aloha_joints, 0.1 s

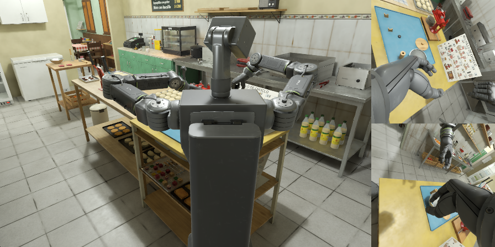R joints 106 38 -100 74 132 -71 -56, 573 -131 338, 0 0 -100, 6 100 0, 5, tips 13 27 104, 13 52 106, 5 37 62, -8 34 55, -18 33 50. L joints 105 53 -103 113 79 -33 133, 555 67 356, 12 -95 -30, -77 -28 57, 42, tips 13 -12 104, 20 -67 106, 6 -67 105, -8 -33 56, -18 -33 50. Torso joints 849. Base. Camera -726 64 765, 90 7 -42, 6 -100 -3
[1.834, 0.930, -1.802, 1.978, 1.375, -0.581, 2.322, 0.53, 0.013, -0.012, 0.104, 0.020, -0.067, 0.106, 0.006, -0.067, 0.105, -0.008, -0.033, 0.056, -0.018, -0.033, 0.050, 1.846, 0.655, -1.750, 1.283, 2.305, -1.234, -0.978, 0.06, 0.013, 0.027, 0.104, 0.013, 0.052, 0.106, 0.005, 0.037, 0.062, -0.008, 0.034, 0.055, -0.018, 0.033, 0.050, 0.849, 0.000, 0.000, 0.000]

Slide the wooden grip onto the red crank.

[1.834, 0.930, -1.802, 1.978, 1.374, -0.581, 2.323, 0.52, 0.013, -0.011, 0.104, 0.020, -0.068, 0.105, 0.006, -0.067, 0.105, -0.008, -0.033, 0.056, -0.018, -0.033, 0.050, 1.846, 0.655, -1.750, 1.283, 2.305, -1.234, -0.978, 0.06, 0.013, 0.027, 0.104, 0.012, 0.052, 0.106, 0.005, 0.037, 0.062, -0.008, 0.034, 0.055, -0.018, 0.033, 0.050, 0.849, -0.001, 0.013, -0.011]
